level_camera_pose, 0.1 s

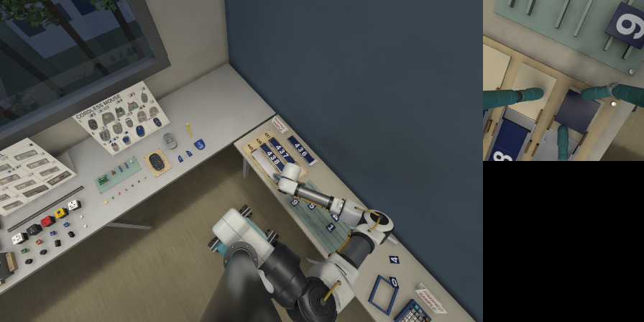R 258 1141 302, 11 99 9, -85 14 -51, 57, tips 0 -37 189, 30 16 186, -30 16 187. Base. Camera 1146, 0 93 36, 100 0 0
R564785326511599509415514449057t500500500i500500500m500500500 B500500500

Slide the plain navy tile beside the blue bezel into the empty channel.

R564784325511599509415514449068t500498502i505505508m494505507
